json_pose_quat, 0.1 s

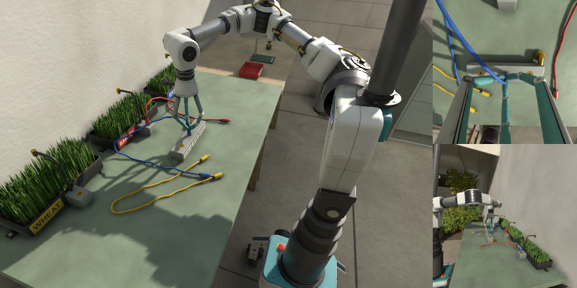R 542 -99 78, 0 1 -100, -48 -88 -1, 3, tips 0 -7 198, 7 5 198, -7 5 197. Base. Camera 175 612 666, 26 -72 -65, -94 -35 2
{"arm": {"position": [0.542, -0.099, 0.078], "rotation": [0.004, -0.969, 0.249, 0.000], "gripper": 0.003, "thumb": [0.000, -0.007, 0.198], "index": [0.007, 0.005, 0.198], "middle": [-0.007, 0.005, 0.197]}, "base": [0.000, 0.000, 0.000]}

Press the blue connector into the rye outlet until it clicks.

{"arm": {"position": [0.541, -0.101, 0.061], "rotation": [0.001, -0.969, 0.249, 0.003], "gripper": 0.021, "thumb": [0.000, 0.013, 0.190], "index": [-0.017, -0.010, 0.186], "middle": [0.017, -0.010, 0.185]}}
